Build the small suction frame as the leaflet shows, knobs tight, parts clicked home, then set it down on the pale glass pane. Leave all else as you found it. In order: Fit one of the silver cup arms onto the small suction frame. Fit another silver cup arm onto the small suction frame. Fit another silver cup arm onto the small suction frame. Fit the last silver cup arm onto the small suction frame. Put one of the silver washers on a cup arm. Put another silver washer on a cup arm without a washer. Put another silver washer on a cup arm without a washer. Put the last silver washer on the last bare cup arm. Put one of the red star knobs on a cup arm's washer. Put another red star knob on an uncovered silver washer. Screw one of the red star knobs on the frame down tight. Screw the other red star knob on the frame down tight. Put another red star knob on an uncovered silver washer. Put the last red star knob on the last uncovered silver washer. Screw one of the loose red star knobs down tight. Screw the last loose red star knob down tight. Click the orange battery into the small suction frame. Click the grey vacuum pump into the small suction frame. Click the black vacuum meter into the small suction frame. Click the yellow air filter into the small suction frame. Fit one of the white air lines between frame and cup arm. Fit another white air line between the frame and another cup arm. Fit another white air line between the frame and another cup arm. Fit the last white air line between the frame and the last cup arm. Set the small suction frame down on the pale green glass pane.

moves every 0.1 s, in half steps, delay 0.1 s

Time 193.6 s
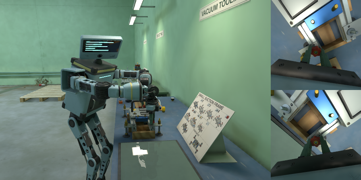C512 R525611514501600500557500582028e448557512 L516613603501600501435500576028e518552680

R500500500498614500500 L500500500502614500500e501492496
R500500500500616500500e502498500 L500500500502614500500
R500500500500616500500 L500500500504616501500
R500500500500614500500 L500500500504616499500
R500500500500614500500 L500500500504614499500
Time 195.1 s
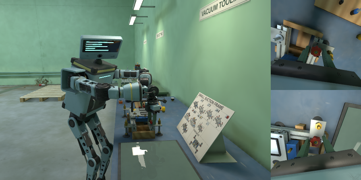C512 R525611514501600500547499412043e448559512 L516613603501600502597499523043e518551679

R500500500500412500500 L500500500500412500500
R500500500500394500500e500490500 L500500500498392500500
R500500500500390500500 L500502502498388500500
R500498500500388500500 L500500500498388500500
R500502500500388502500 L500500500498390500500
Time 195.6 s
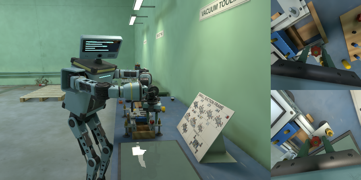C512 R525611515501600500599499487043e448558512 L516614603501600502538498592043e517551679

R500500498500388500500 L500498500500390498500
R500500500500390500500e500492498 L500500500500388500500e500496498
R500500500500390500500 L500500500498388500500
R500498500500388500500 L500500500498390498500
R500500500500388500500 L500500500498390498500
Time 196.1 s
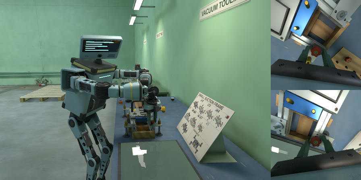C512 R525611514501600499561500579043e448557512 L516613603501600502439499579043e517551679

R500500500500390502500 L500500500498388500500
R500500500500390502500e502492500 L500500500498388500500
R500500500500388500500 L500500500498390500500
R500500500500388500500 L500500500498390500500e500498500
R500500500500390500500 L500500500500388500500
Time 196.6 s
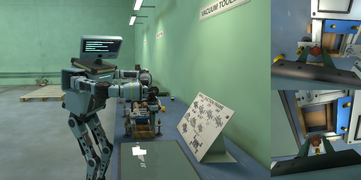C512 R525611514501600499462501592043e448556512 L516613603501600501401501487043e518552679

R500500500500390500500 L500500500500388500500
R500502500500388502500 L500502500498390500500
R500500500500388502500e502492500 L500500500498390498500
R500500500500396500500 L500500500500396498500
R500498498500436500500 L500498500500434500500
